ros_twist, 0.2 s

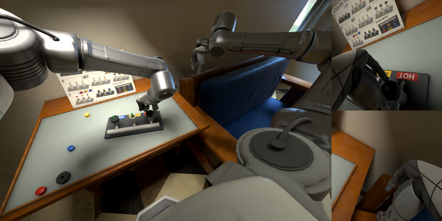R 569 -483 228, 0 0 -100, 96 -26 0, 29, tips 14 20 134, 17 82 135, 7 47 80, -11 43 71. L 521 -167 91, 0 -1 -100, -91 -42 1, 28, tips 13 -19 134, 17 -81 135, 7 -47 75, -11 -43 67. Base. Camera 126 -44 503, 62 -35 -70, -49 -87 0

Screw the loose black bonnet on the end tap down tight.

right_twist: {linear: {x: 0.000, y: 0.000, z: 0.000}, angular: {x: 0.00, y: 0.00, z: 0.00}}
right_gripper: {position: 0.029}
right_thumb: {thumb_x: 0.000, thumb_y: 0.000, thumb_z: 0.000}
right_index: {index_x: 0.000, index_y: 0.000, index_z: 0.000}
right_middle: {middle_x: 0.000, middle_y: 0.000, middle_z: 0.000}
right_ring: {ring_x: 0.000, ring_y: 0.000, ring_z: 0.000}
left_twist: {linear: {x: -0.002, y: 0.004, z: 0.000}, angular: {x: 0.01, y: -0.01, z: 1.83}}
left_gripper: {position: 0.029}
left_thumb: {thumb_x: 0.000, thumb_y: 0.000, thumb_z: 0.000}
left_index: {index_x: 0.000, index_y: 0.000, index_z: 0.000}
left_middle: {middle_x: 0.000, middle_y: 0.001, middle_z: 0.012}
left_ring: {ring_x: 0.000, ring_y: 0.000, ring_z: 0.006}
cmd_vel: {linear: {x: 0.000, y: 0.000}, angular: {z: 0.00}}
